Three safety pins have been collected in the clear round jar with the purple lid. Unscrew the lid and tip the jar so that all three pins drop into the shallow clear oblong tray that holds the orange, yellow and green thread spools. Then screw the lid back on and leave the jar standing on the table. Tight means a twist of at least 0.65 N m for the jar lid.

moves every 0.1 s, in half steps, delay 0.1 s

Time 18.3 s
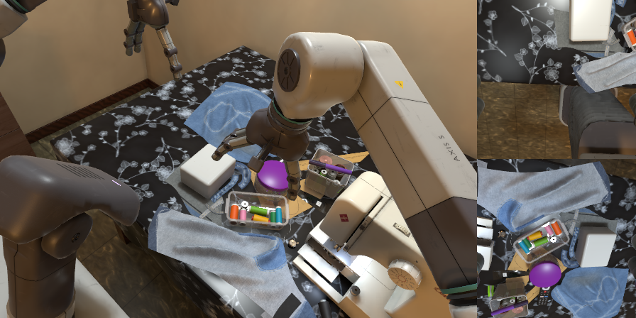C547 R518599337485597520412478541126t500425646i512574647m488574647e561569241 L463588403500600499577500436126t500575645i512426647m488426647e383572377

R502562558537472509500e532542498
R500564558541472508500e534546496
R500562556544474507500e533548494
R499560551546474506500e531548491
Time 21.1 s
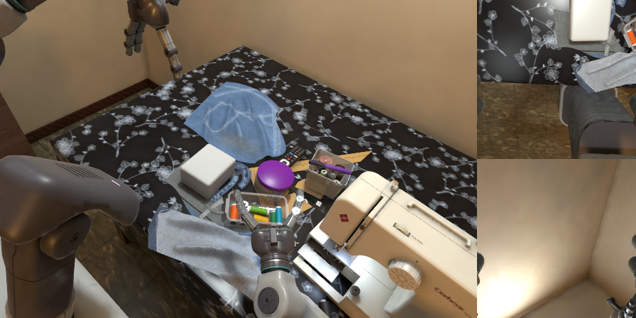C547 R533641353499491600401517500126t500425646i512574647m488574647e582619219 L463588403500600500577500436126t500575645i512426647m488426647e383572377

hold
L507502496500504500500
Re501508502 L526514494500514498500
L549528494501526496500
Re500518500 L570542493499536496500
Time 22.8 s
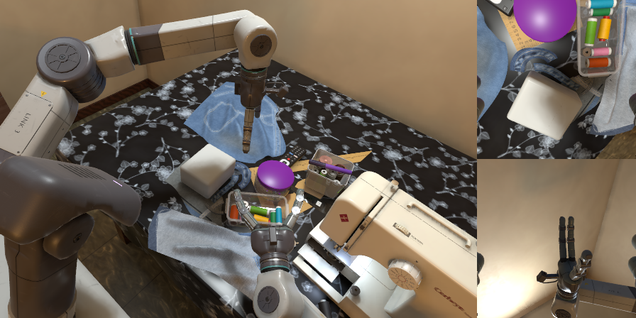C547 R533641354499491600402517501126t500425646i512574647m488574647e582621219 L524630397508599492478494403126t500575645i512426647m488426647e428587383

L582570492500544494500
R496496499 L581570492500542494500
L568558492501536494500
L551546492501528494500
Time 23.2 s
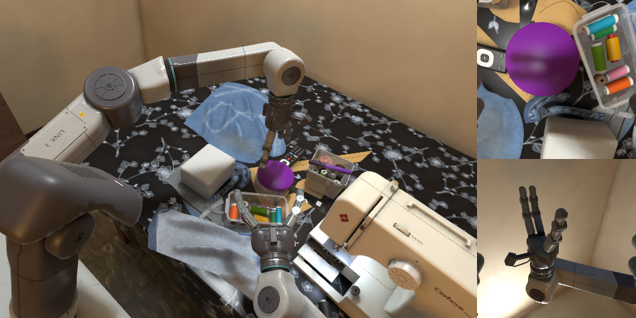C547 R533641354499491600402517501126t500425646i512574647m488574647e582621219 L543646396508599488448494415126t500575645i512426647m488426647e447599378

L532528496501518496500
R496496499500498500500 L513512499
hold
R496496501500500500500
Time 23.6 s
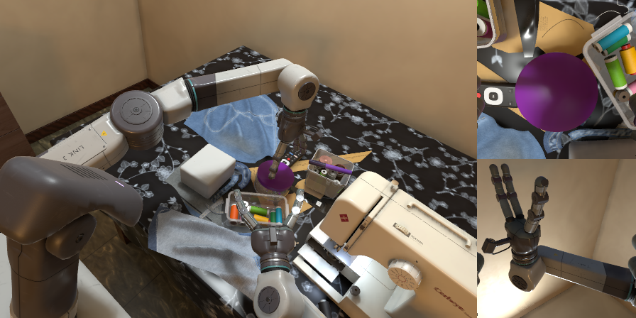C547 R533641354498491600401517500126t500425646i512574647m488574647e582621218 L551653395508599487436496424126t500575645i512426647m488426647e457606371

R496498501
hold
hold
hold
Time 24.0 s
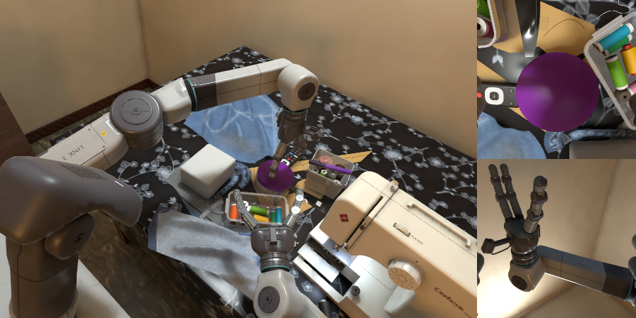C547 R533641354499491600401517500126t500425646i512574647m488574647e582621219 L551653395509599487436496423126t500575645i512426647m488426647e457606372

R496496501 L490496498
L488494497
hold
R496496499
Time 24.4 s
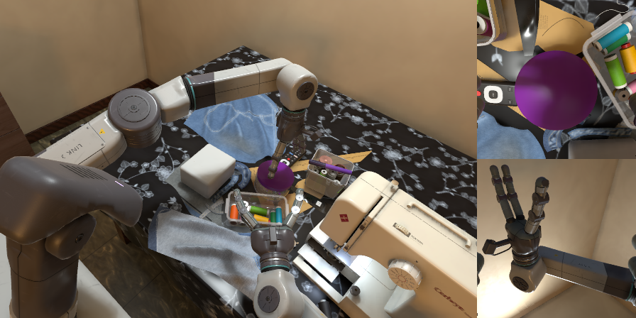C547 R533641354498491600401517500126t500425646i512574647m488574647e582621219 L551653395509599488436496423126t500575645i512426647m488426647e456605373

hold
hold
L489512501500502500500
L482528506
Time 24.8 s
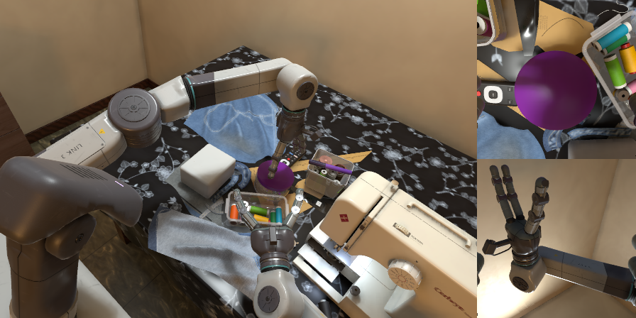C547 R533641354498491600401517500126t500425646i512574647m488574647e582621219 L551653395509599488436496423126t500575645i512426647m488426647e456605373

L477544509
L477552511500500498500
L484552506
L489544501
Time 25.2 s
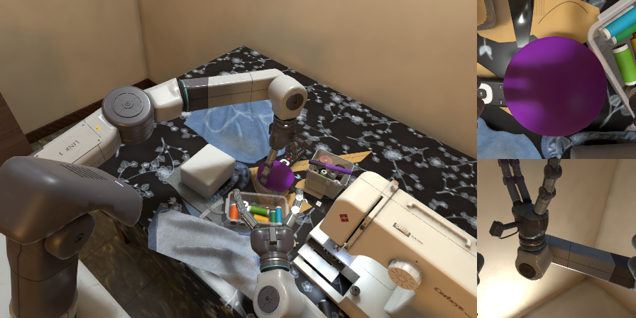C547 R532641354498491600401517500126t500425646i512574647m488574647e582621219 L547663397509599488435496424126t500575645i512426647m488426647e451608378

L495534497
L494528499
L496514499
hold
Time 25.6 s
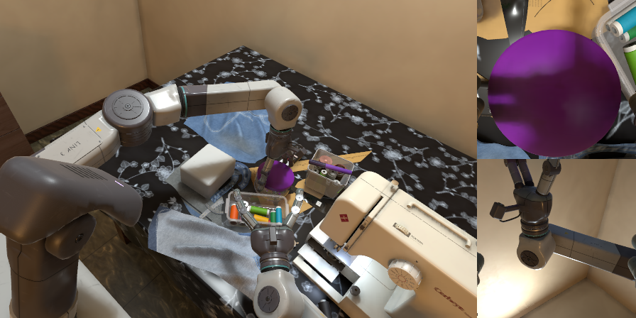C547 R533641354498491600401517500126t500425646i512574647m488574647e582621219 L546671397509599488435496424126t500575645i512426647m488426647e449611379

hold
Lt500497500i500503500m500503500
Lt500492500i500509500m500509500
Lt500488500i500512500m500512500
Lt500489500i500511500m500511500
Lt500491500i500504500m500504500
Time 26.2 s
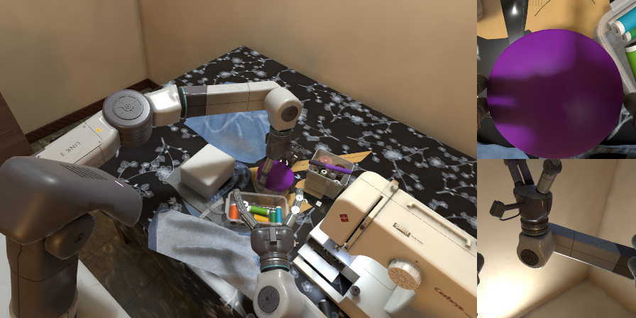C547 R533641354498491600401517500126t500425646i512574647m488574647e582621219 L546671397509599488435497424116t500568646i512434647m488434647e449611379

Lt500495503i500505502m500505502
Lt500485504i500513503m500513503
Lt500476504i500522503m500522503
Lm500520503
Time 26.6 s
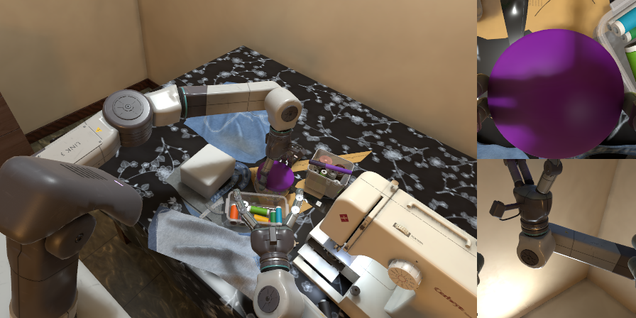C547 R533641354498491600401517500126t500425646i512574647m488574647e582621219 L546671397509599488435497424113t500566646i512436647m488436647e449611379

Lt500473502i500522502m500522502
hold
Li500522502
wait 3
L496476499
L496452499
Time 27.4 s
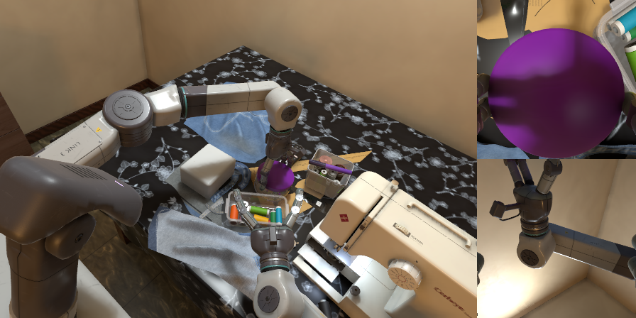C547 R533641354498491600401517500126t500425646i512574647m488574647e582621219 L546671397509599488435497424111t500565646i512437647m488437647e449611379

L494426499499500496500
L493412496496500491500
L486398490495500488500e479460503
L478396480493500486500
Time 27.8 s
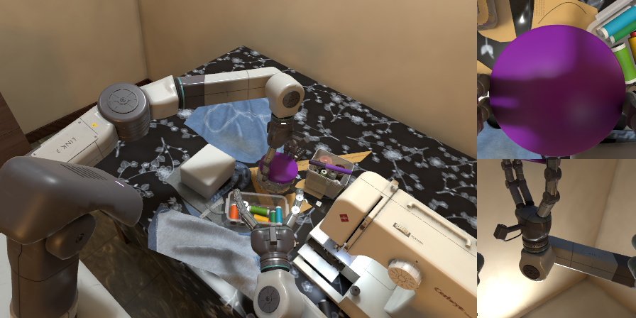C547 R533641354498491600401517500126t500425646i512574647m488574647e582621219 L546658397512598487435498424110t500565646i512437647m488438647e448606380

L464406462494500484500
L450418444494500484500
L440436435493500486500
L441450433495500488500
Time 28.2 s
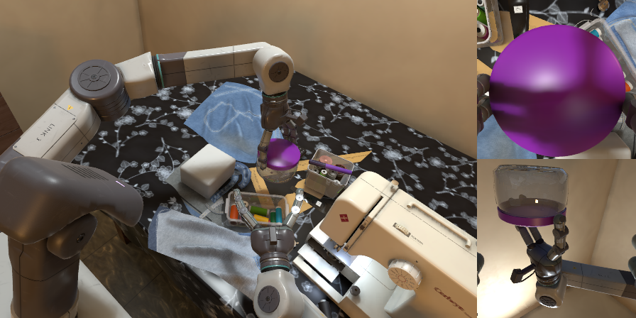C547 R533641354498491600401517500126t500425646i512574647m488574647e582621219 L540638389523596483435502424110t500565646i512437647m488438647e434596384

L454464447496500491500
L465472458e466488506
L481484479
L492492492498500500500
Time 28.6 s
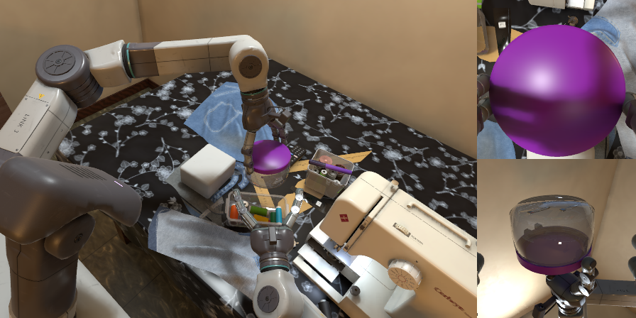C547 R532641354498491600401517500126t500425646i512574647m488574647e582621219 L530630377530594481436505424110t500565646i512437647m488438647e420593388

hold
hold
hold
hold
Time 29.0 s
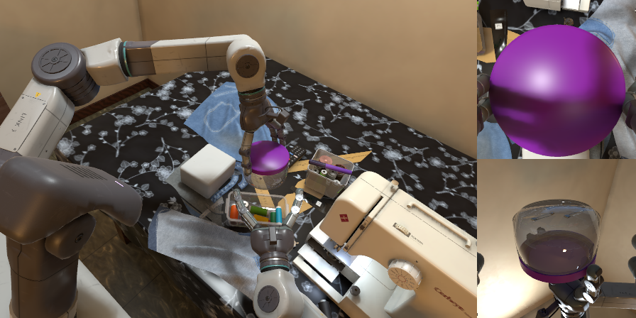C547 R532641354498491600401517500126t500425646i512574647m488574647e582621219 L529629377530593480436504424110t500565646i512437647m488438647e419592388

L500496500
hold
hold
L499498498
hold
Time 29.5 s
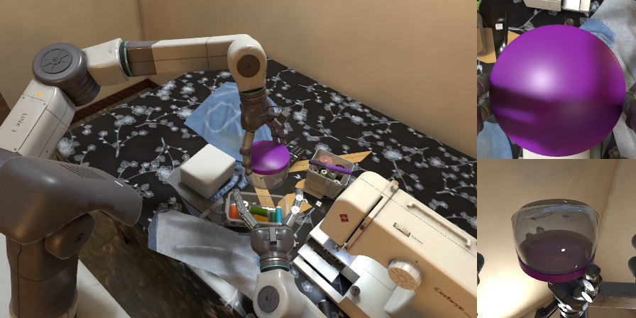C547 R532641354498491600401517500126t500425646i512574647m488574647e582621219 L530629377530593480436504424110t500565646i512437647m488438647e419592388

hold
hold
L496494484
L496494468500500498500
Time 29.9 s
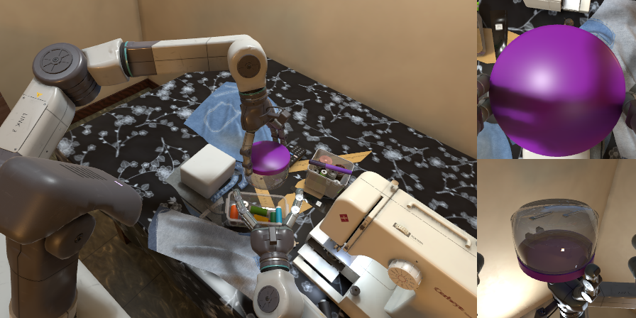C547 R532641354498491600401517500126t500425646i512574647m488574647e582621219 L530629376530593480436504424110t500565646i512437647m488438647e420592388

L495492453503500497500
L496494443
L496496441500500498500
L499498446
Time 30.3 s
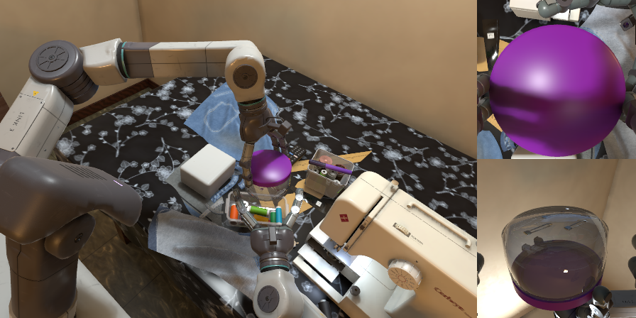C547 R532641354498491600401517500126t500425646i512574647m488574647e582621219 L530629366531593481436506424110t500565646i512437647m488438647e419591388

L499498456
L498500467
L496498483
hold
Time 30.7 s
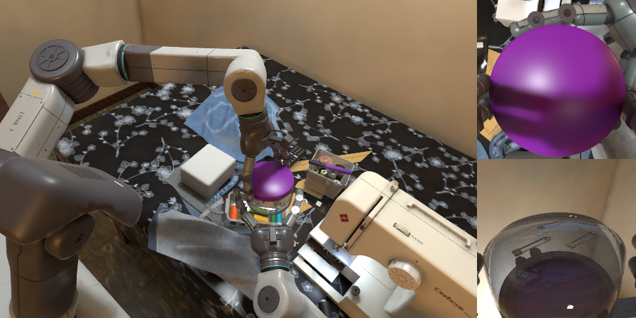C547 R533641354498491600401517500126t500425646i512574647m488574647e582621219 L530629358532593481436506424110t500565646i512437647m488438647e420590387

hold
Rt500503500i500497500m500497500 L498498500
Rt500508500i500492500m500492500
Rt500512500i500488500m500488500
Rt500511500i500489500m500489500
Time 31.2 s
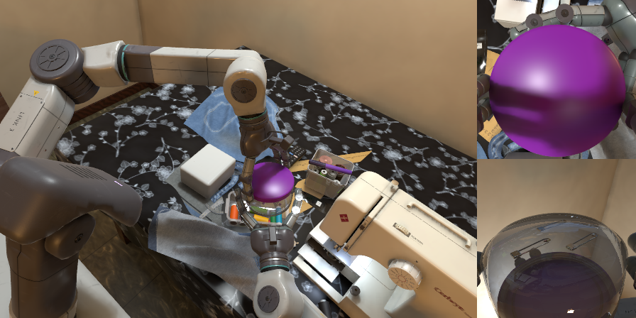C547 R532641354498491600401517500120t500430646i512568647m488568647e582621219 L530629357532593481436506424110t500565646i512437647m488438647e420590387

Rt500509500i500496500m500496500
Rt500495500m500501500
Rt500505502i500494501m500493501
Rt500516503i500485502m500484502
Rt500527503i500479502m500479502
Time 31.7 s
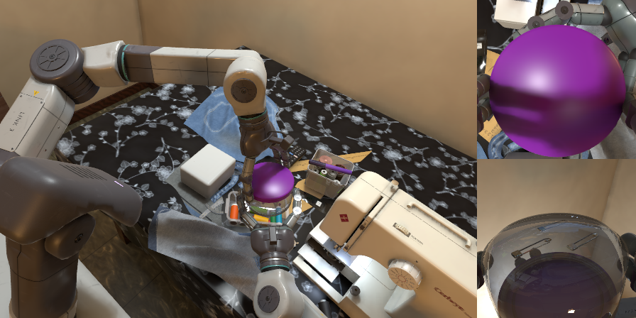C547 R532641354498491600401517500111t500433646i512562647m488563647e582621219 L530629357532593481436506424110t500565646i512437647m488438647e420590387

hold
Rt500527502i500478501m500478501
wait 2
Rt500526501 L497496497498488500500e499490496
L497496497496474501500
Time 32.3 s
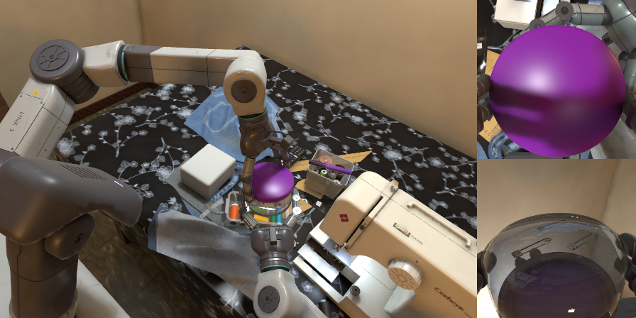C547 R533641354498491600401517500106t500436646i512560647m488561647e582621219 L530629357532593481436506423110t500565646i512437647m488438647e420590387

L495496497493458502500
L497498497491440504500
L499496498488424505500
L499496498484410504500e502462478
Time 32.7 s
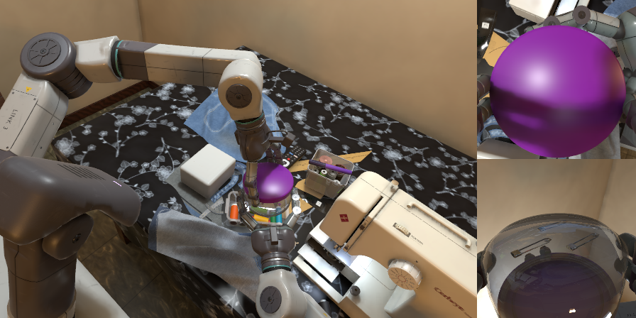C547 R532641354496492600401516497107t500436646i512560647m488561647e582621218 L529629357535593488463501407110t500565646i512437647m488438647e418586386

L497496495484402504500
L498496493484400506500
L499494496484400506500e520456464
L501496496484402506500
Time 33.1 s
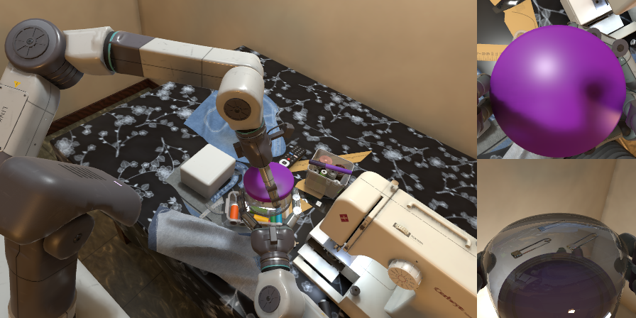C547 R532641354498491600401517499106t500436646i512560647m488560647e582621218 L529629356534594501532490406110t500565646i512437647m488438647e418577380

L501496496484402506500e532478471
L500496498484402506500
L500496498484404504500e540498481
L500494498486402505500
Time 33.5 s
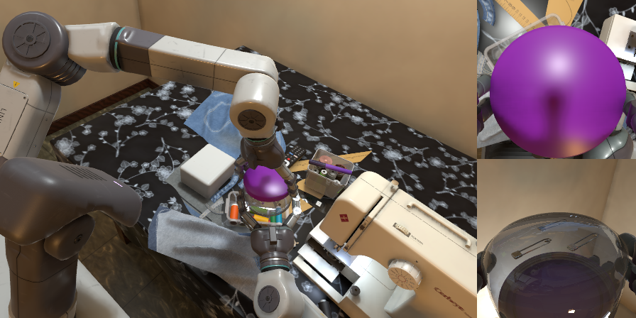C547 R533641354498491600401517500106t500436646i512560647m488561647e582621219 L530629356525596511586484451110t500565646i512437647m488438647e423570373

Rt500525502i500479501 L502496499484402506500
L502494499484402506500e546506483
L502496500484402504500
L501496502484404504500
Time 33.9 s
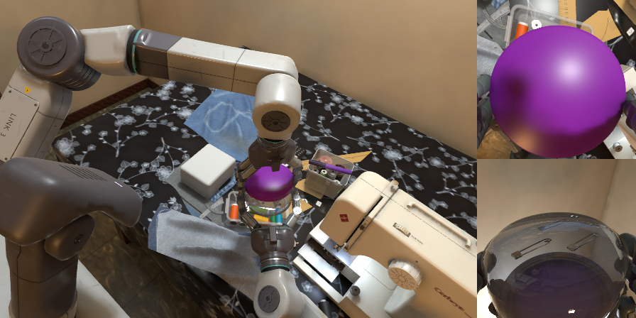C547 R532641354498491600402517500106t500436646i512560647m488561647e582621219 L531629355511599513597487521110t500565646i512437647m488438647e431569368

L501496504484404504500
L499496504484404504500
L499496504486404505500
L499496506484402506500t500474502i500523502e523524508
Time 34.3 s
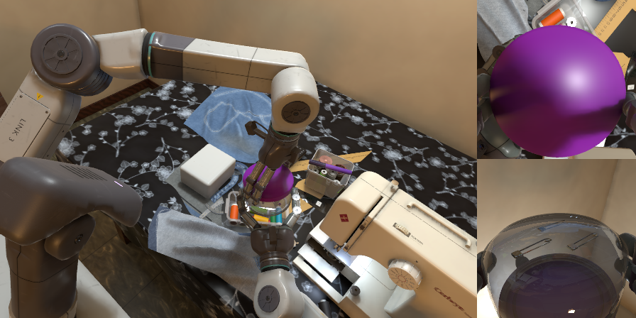C547 R532641354498491600402518499106t500436646i512560647m488561647e582621219 L531628356500600505559497580110t500565646i512437647m488438647e437570365

L499496506484404506500
L496498507484404504500
L497498505484404504500
L495496505484402504500e495518521
